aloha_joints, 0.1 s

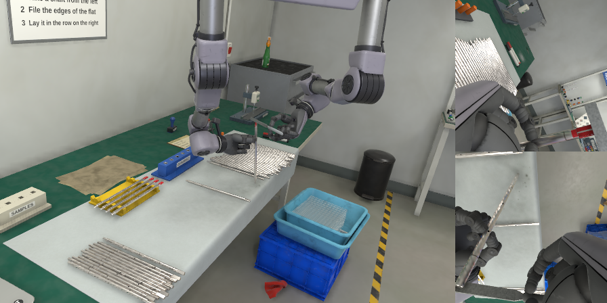R joints -19 -2 103 50 -105 91, 197 -63 252, -20 98 2, -28 -4 -96, 0, tips 14 36 109, 21 54 110, 5 45 62, -12 43 56, -28 40 51. L joints -2 -5 49 95 -69 -25, 268 -55 183, -27 -96 11, -90 29 32, 0, tips 16 -38 109, 21 -54 110, 5 -45 62, -12 -43 56, -28 -40 50. Torso joints 739. Base. Camera -940 415 646, 89 -27 -38, -24 -96 11
[-0.031, -0.091, 0.847, 1.662, -1.196, -0.442, 0.00, 0.016, -0.038, 0.109, 0.021, -0.054, 0.110, 0.005, -0.045, 0.062, -0.012, -0.043, 0.056, -0.028, -0.040, 0.050, -0.340, -0.027, 1.795, 0.880, -1.841, 1.581, 0.00, 0.014, 0.036, 0.109, 0.021, 0.054, 0.110, 0.005, 0.045, 0.062, -0.012, 0.043, 0.056, -0.028, 0.040, 0.051, 0.739, 0.000, 0.000, 0.000]

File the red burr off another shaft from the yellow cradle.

[-0.031, -0.091, 0.836, 1.661, -1.194, -0.446, 0.00, 0.020, -0.054, 0.102, 0.020, -0.036, 0.096, 0.005, -0.045, 0.062, -0.012, -0.042, 0.056, -0.027, -0.039, 0.051, -0.257, -0.046, 1.694, 0.884, -1.837, 1.571, 0.00, 0.019, 0.054, 0.098, 0.020, 0.040, 0.101, 0.005, 0.046, 0.062, -0.012, 0.043, 0.057, -0.028, 0.040, 0.051, 0.739, 0.000, 0.000, 0.000]
